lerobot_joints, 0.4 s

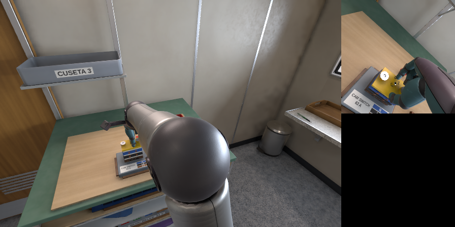R joints -32 17 -26 96 11 32 -5, 586 100 132, -1 0 -100, 99 10 -1, 21, tips 15 22 124, 15 72 126, 6 43 74, -10 40 66, -21 39 59. Torso joints 600. Base. Camera 25 124 625, 79 -29 -55, -34 -94 0
{"j1.pos": -31.6, "j2.pos": 17.4, "j3.pos": -26.4, "j4.pos": 96.1, "j5.pos": 11.4, "j6.pos": 31.7, "j7.pos": -4.7, "grip.pos": 22, "thumb_x.pos": 15.2, "thumb_y.pos": 21.7, "thumb_z.pos": 124.4, "index_x.pos": 15.0, "index_y.pos": 72.2, "index_z.pos": 125.6, "middle_x.pos": 6.4, "middle_y.pos": 43.1, "middle_z.pos": 74.4, "ring_x.pos": -10.0, "ring_y.pos": 40.5, "ring_z.pos": 65.8, "little_x.pos": -21.3, "little_y.pos": 38.7, "little_z.pos": 59.4, "t1.pos": 599.6, "forward.pos": 0.0, "left.pos": 0.0, "turn_left.pos": 0.0}

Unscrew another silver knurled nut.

{"j1.pos": -56.8, "j2.pos": 26.7, "j3.pos": -47.6, "j4.pos": 90.5, "j5.pos": -7.4, "j6.pos": 42.6, "j7.pos": 47.5, "grip.pos": 22, "thumb_x.pos": 14.9, "thumb_y.pos": 21.0, "thumb_z.pos": 124.3, "index_x.pos": 15.0, "index_y.pos": 71.8, "index_z.pos": 125.6, "middle_x.pos": 6.3, "middle_y.pos": 43.7, "middle_z.pos": 73.9, "ring_x.pos": -10.1, "ring_y.pos": 40.1, "ring_z.pos": 65.3, "little_x.pos": -21.0, "little_y.pos": 38.7, "little_z.pos": 59.5, "t1.pos": 599.6, "forward.pos": -0.1, "left.pos": 0.2, "turn_left.pos": 0.0}
